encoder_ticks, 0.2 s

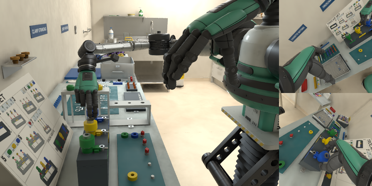R joints 86 34 -85 66 119 -73 -68, 552 -114 160, 0 0 -100, -6 100 0, 50, tips 15 14 124, 23 79 126, 6 79 126, -10 40 66, -21 39 60. L joints 90 90 -44 137 95 -95 48, 324 275 378, 0 0 -100, -100 0 0, 96, tips 15 12 123, 21 -106 124, 4 -106 125, -13 -107 122, -28 -104 102. Torso joints 343. Base. Camera 476 653 483, -11 -94 -32, -99 11 2
3030,2439,1079,2796,3398,1213,1279,50,15,14,124,23,79,126,6,79,126,-10,40,66,-21,39,60,3073,3069,1542,3612,3126,972,2594,96,15,12,123,21,-106,124,4,-106,125,-13,-107,122,-28,-104,102,343,0,0,2048

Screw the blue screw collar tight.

3030,2441,1079,2799,3397,1217,1285,40,15,19,124,23,74,126,6,73,126,-10,40,66,-21,39,60,3073,3069,1542,3612,3126,972,2594,96,15,12,123,21,-106,124,4,-106,125,-13,-107,122,-28,-104,102,343,0,0,2048
